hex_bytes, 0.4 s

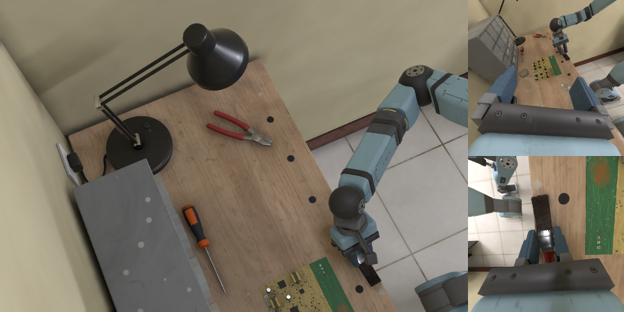R 246 1466 359, 25 86 -45, -87 0 -49, 27. L 276 1216 -61, -27 22 94, 89 42 16, 94. Camera 1489, -3 92 39, 100 3 0

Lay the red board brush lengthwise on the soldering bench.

854805772800800800FEC800800800800800800000
